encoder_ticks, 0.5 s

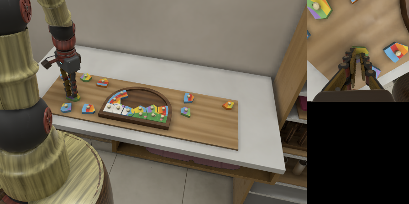R joints -28 12 42 100 1 26 49, 449 223 42, -1 0 -100, -37 -93 0, 9. Torso joints 249. Base. Camera -235 -397 792, 69 28 -67, 42 -91 5
1731,2189,2523,3187,2055,2342,2604,9,249,0,0,2048

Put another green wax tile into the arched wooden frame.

1827,2123,2492,3221,2052,2404,2289,0,249,0,0,2048
